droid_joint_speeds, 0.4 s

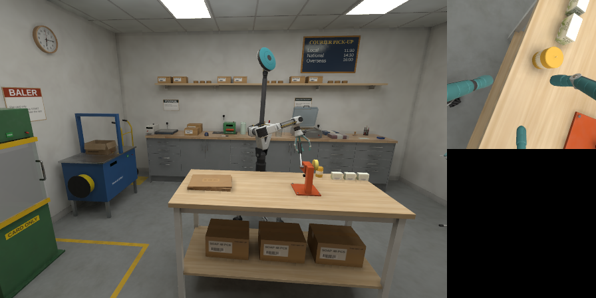R joints 102 41 -79 104 -97 92 -66, 565 -91 1113, 37 6 -93, 58 -80 18, 93, tips 0 -53 199, 46 27 199, -46 26 199. Torso joints 360. Base. Camera 1536 -1983 1630, -72 65 -24, 67 74 0

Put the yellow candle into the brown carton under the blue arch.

[-0.15, -0.16, -0.07, -0.44, -0.15, -0.19, -0.30, 0.46, 0.000, 0.000, 0.000, 0.000, 0.000, 0.000, 0.000, 0.000, 0.000, 0.000, 0.000, 0.000, 0.000]
